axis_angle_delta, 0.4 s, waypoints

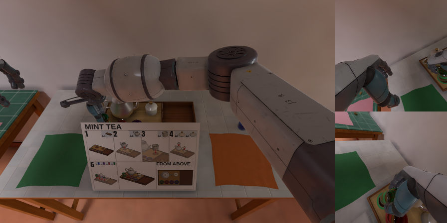R 610 307 124, -21 -12 -97, 85 47 -24, 46, tips 22 25 153, 30 90 154, 6 92 154. L 557 537 343, -1 -1 -100, -99 -13 1, 70, tips 22 -13 154, 30 -103 154, 6 -103 154. Base. Head 0 49. Camera 135 0 724, 66 0 -75, 0 -100 0

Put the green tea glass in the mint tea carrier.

right position: -0.7 -0.5 -0.6; rotation: -0.37 -0.85 -0.37 3.7; gripper: 3.1; thumb: 0.2 2.1 -0.4; index: 0.0 -1.4 -0.3; middle: 0.0 -1.0 -0.3
left position: 0.0 0.0 0.0; thumb: 0.0 0.0 0.0; index: 0.0 0.1 0.0; middle: 0.0 0.0 0.0
base: 0.0 0.0 0.0
